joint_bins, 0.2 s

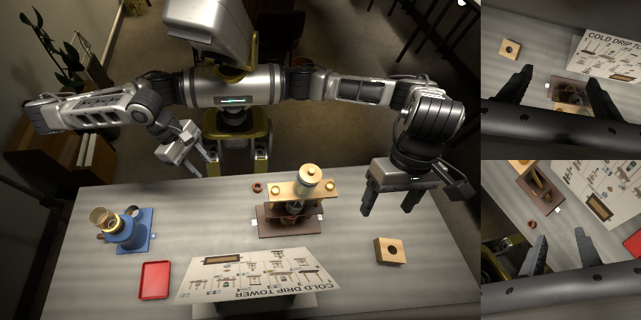R joints 115 56 -79 132 -68 74 -161, 324 -92 1153, 24 45 -86, 88 -47 0, 40. L joints 117 54 -81 89 -87 105 -143, 486 309 1224, 35 1 -94, 3 -100 0, 78. Torso joints 425. Base. Camera 642 6 1705, -52 1 -86, 5 100 -2

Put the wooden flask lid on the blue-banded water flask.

done
